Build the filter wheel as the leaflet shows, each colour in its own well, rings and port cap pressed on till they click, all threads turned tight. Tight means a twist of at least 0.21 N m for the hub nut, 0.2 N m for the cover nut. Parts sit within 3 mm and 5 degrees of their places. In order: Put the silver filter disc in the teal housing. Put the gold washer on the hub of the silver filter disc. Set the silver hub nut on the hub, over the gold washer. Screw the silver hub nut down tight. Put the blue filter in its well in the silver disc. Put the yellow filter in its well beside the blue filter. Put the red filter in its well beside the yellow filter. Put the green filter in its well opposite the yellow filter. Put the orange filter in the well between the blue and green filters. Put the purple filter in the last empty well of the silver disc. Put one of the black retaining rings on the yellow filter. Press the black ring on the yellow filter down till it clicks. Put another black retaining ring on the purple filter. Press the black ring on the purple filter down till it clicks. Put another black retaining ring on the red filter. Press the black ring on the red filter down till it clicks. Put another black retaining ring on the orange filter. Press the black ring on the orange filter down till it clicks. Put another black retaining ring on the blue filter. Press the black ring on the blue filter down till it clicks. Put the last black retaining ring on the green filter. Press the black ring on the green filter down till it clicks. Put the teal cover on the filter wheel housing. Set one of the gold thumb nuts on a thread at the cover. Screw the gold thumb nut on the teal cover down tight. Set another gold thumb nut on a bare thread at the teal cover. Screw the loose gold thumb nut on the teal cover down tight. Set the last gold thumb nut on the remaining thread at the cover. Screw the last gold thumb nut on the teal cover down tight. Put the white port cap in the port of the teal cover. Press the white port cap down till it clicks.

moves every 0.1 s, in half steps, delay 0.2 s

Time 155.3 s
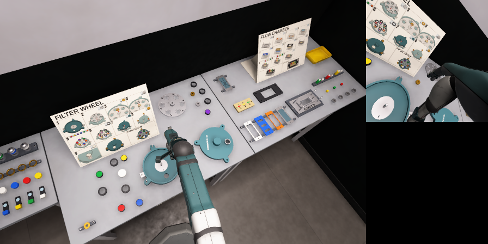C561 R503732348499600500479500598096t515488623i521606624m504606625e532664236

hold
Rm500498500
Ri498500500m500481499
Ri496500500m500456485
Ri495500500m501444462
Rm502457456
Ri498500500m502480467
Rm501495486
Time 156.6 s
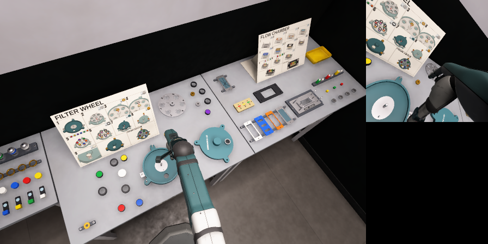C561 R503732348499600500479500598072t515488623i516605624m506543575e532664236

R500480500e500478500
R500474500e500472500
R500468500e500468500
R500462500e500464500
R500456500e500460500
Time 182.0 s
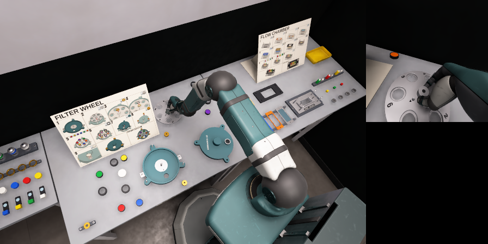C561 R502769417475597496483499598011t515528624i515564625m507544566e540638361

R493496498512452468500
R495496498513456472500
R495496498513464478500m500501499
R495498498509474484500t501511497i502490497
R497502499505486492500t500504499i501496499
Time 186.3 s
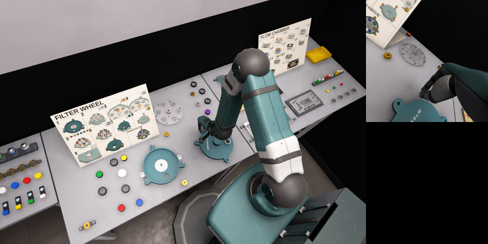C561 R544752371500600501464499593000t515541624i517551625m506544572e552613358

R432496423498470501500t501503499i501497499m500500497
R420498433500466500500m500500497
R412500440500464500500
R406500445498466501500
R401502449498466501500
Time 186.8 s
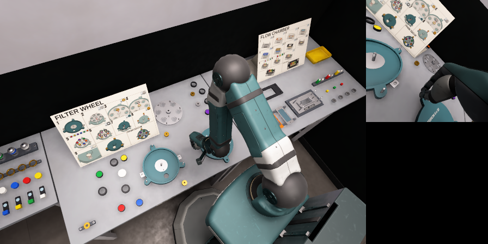C561 R529751352501600501442500581000t515541624i517552626m506544568e534613348

R401504455498468501500t500503499
R404504458499472503500
R415506465499476503500
R430510472500482500500
R450512480500488500500
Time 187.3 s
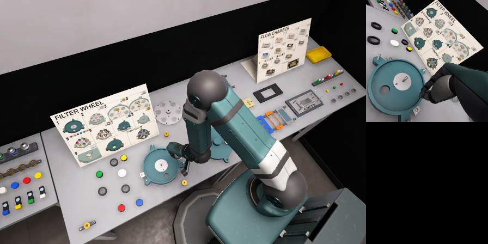C561 R502752340500600500420500560000t515540624i517552626m506544568e519612332

R467510486499492503500t500503498
R483506493
hold
R499502498500500500500
hold
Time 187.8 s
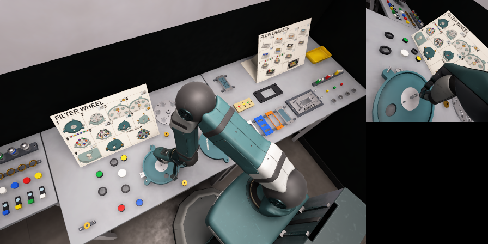C561 R494754337500600500416500554000t515540624i517552626m506544568e515614328

hold
Ri500497499
R501498502t500503499i500498499
R505500515500504500500t500496500i499504500m500500502
R513502529500508500500t500485501i499517502m500500504
R521504548500514500500t500478501i498524501m500500506
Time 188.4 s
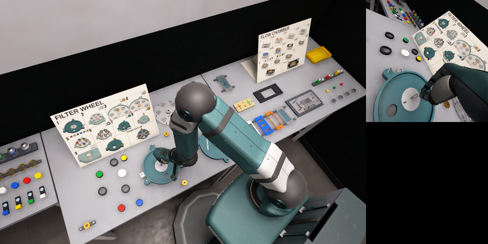C561 R495754338500600500417500555000t515540623i517552625m506544568e515614329

R526504565502518499500t500481500i499521500
R530504583502520499500
R533506597501522497500t500496500
R529508604503520497500
R524508608503518497500i500499500
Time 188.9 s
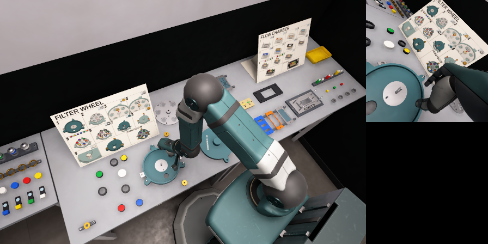C561 R500756354500600501426500567027t515518624i515576626m506544574e524615340

R518508608503516497500
R514508608503514497500
R507508608504512499500t501501500
R503508607504510499500
R496508606503508497500
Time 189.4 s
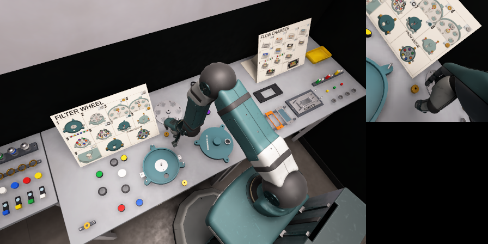C561 R505758383503600502437500578027t515518624i515576626m506544574e534619351

R491510603501506497500
R488510590502504499500
R488510572502504499500
R491508550
R495508532
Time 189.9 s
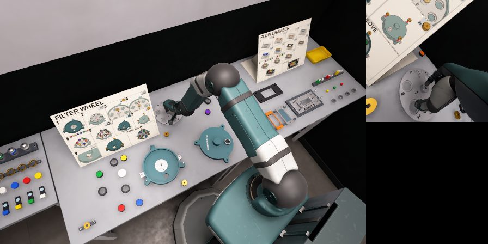C561 R502761410505600503442501581026t515518624i515576626m506544574e538628357

R497504516
hold
R500500500
hold
hold
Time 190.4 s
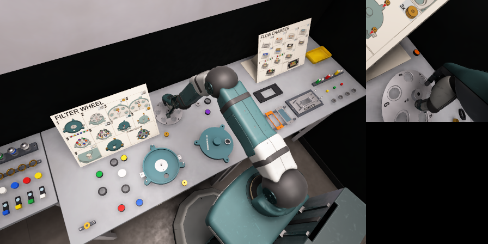C561 R501762416505600503443500582026t515518624i515576626m506544574e538631358

R500510500t500503500i500496499
R500520500t501509499i501489498m500500498
R500526500t500503499i500495499m499500500
R500526500t500509498i501491498m500500498
R502522499t499497501i499505501m500500501
R500516500i499505501m500500501
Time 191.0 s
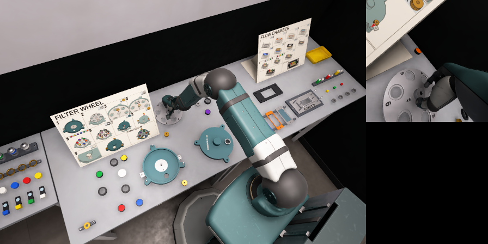C561 R501767416506600503443501582017t516524624i516568625m506544573e538636359

Ri499506501
R500502500t500498500m500500501
hold
Rt500507500i500496500
Rt500506500
hold
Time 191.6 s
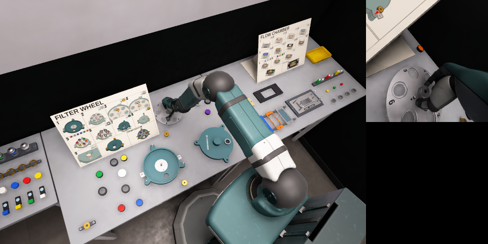C561 R501770416505600504443500582021t515522624i515572625m506544574e537637359

Rt500505500i500495500
Rt500505500
Rt500505500i500495500
Rt500501500i500499500
Rt501508498i501492498m500500499
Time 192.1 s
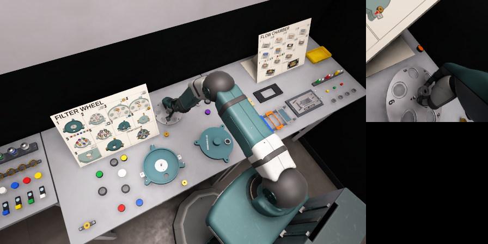C561 R501769416505600503443500582011t515529625i515566625m506544574e537637359

Rt501516495i502485495m500500497
Rt502522492i503479493
R500502500499504503500m500500497
R501500502498508505500m500500497
R501500502496510506500m500500497
R501500502496512508500m500500497
R503500501498510505500
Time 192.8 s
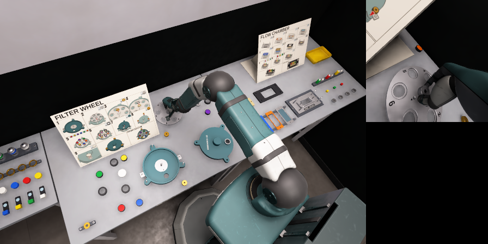C561 R501770416503600501447500585009t514530624i515565625m506544569e538638359

R503500501499504503500m500500497
hold
R500500500
R501500502m500500497
R501496502
R502490499
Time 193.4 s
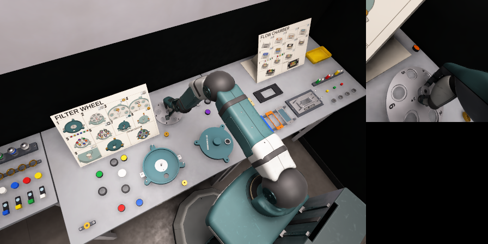C561 R501770416500600500450500587009t514530624i515565625m507544566e538638360

R500482500t504520493m500501499
R498478501
R500482500
R500488500
hold
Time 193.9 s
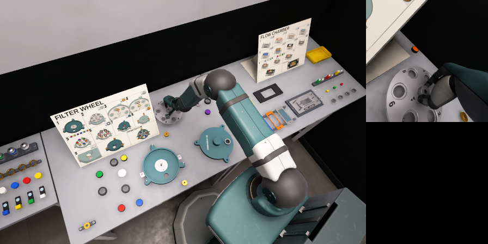C561 R501766416500600500450500587010t515530624i515565625m507545563e538634359

hold
hold
R512492493500502500500
R528484483
R546480475500506500500
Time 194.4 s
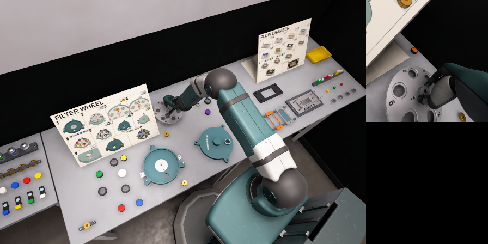C561 R502765415500600500451500587010t515530624i515565625m507545563e539633359

R562480465500508500500
R577480455500510500500
R587480445499510498500
R589480440497512499500
R588480436498512501500
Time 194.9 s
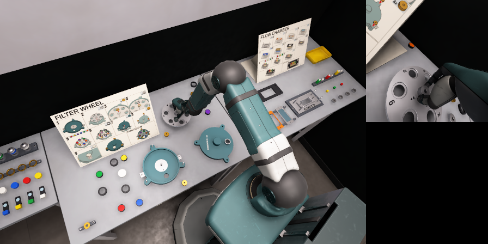C561 R518761406500600501457499590010t515531624i515566625m507545563e545622359

R583480430500512500500
R576478423500510500500
R566478417499508498500
R550478409
R524478402499496498500
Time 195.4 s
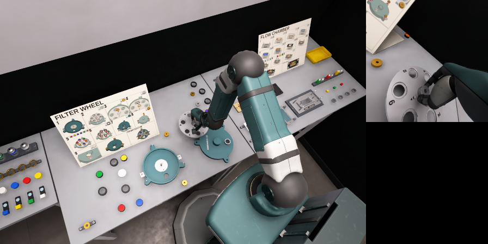C561 R539755387499600501466499594010t515531624i515566625m507545563e554614359

R495480400499488498500
R463482405499478498500
R439486414498470501500
R421490424498466501500t501520493
R412494434498464501500
